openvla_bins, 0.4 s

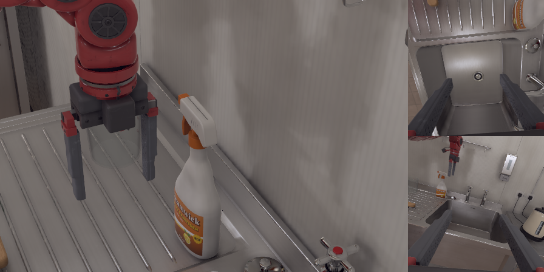R -566 308 406, 86 -22 47, 52 37 -77, 80. L -111 53 846, -3 82 58, 89 -24 38, 80. Camera 830, 2 -82 -58

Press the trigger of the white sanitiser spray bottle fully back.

128 128 128 128 128 128 255 132 127 130 137 125 120 255
